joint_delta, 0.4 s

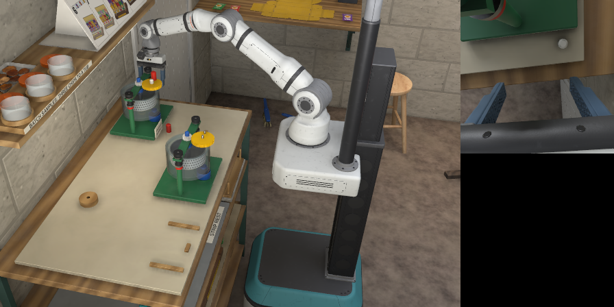R joints 21 56 55 6 70 -109, 726 -232 90, 1 11 -99, 100 -8 0, 82. Torso joints 530. Base. Camera 84 1625 1166, 13 -79 -60, -99 -17 1

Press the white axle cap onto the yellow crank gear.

R455589349499570432500 B500500500
